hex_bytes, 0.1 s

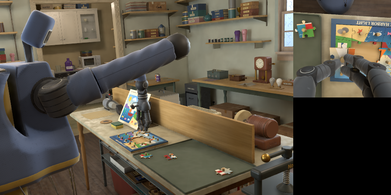R -52 532 1744, -1 100 0, -47 0 88, 1, tips 0 -13 176, 15 13 178, -15 7 177. Base. Camera 656, -2 20 98, 100 8 0

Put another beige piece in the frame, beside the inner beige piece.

79F9438597ED7F27F2FF5800800800800800800800800800800800800
